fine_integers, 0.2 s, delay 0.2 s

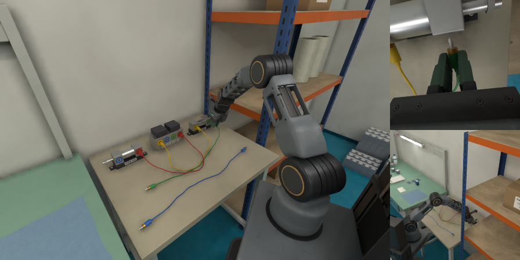R 479 -402 856, 33 -15 -93, -41 -91 0, 13. Base. Camera 162 456 1383, 38 -76 -53, -89 -45 -1
47948,-40220,85620,29478,-6303,5551,1338,0,0,0

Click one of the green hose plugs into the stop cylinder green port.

49633,-41174,85606,29444,-6318,5636,34,-13,0,-4
